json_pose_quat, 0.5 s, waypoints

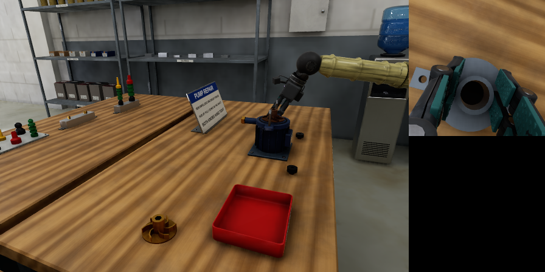R 743 -574 73, 47 5 -88, 12 -99 1, 41. Camera 491 471 390, 46 -81 -36, -88 -48 -3
{"arm": {"position": [0.743, -0.574, 0.073], "rotation": [0.011, -0.969, -0.057, -0.241], "gripper": 0.041}}

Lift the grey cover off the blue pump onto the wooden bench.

{"arm": {"position": [0.742, -0.571, 0.070], "rotation": [0.010, -0.969, -0.057, -0.241], "gripper": 0.030}}
